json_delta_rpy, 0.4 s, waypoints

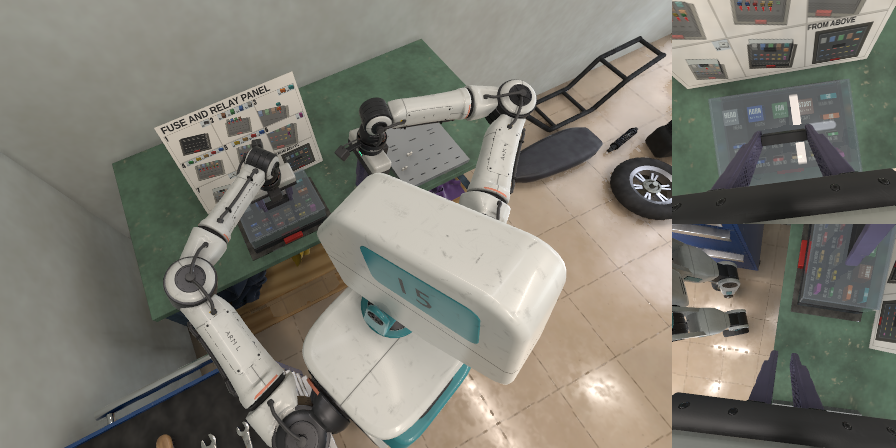R 366 -255 993, 3 9 -100, 95 -32 0, 21. L 535 -68 942, 19 -7 -98, -32 -95 0, 69. Base. Camera 25 133 1822, 34 -27 -90, -71 -70 -5

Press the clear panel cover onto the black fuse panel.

{"right": {"position": {"x": -0.1, "y": 0.0, "z": 0.1}}, "left": {"position": {"x": 0.1, "y": 0.1, "z": -10.7}, "rotation": {"roll": 0.0, "pitch": -0.1, "yaw": 0.0}, "grip": 0.46}, "base": {"forward": 0.0, "left": 0.1, "turn_left": 0.0}}
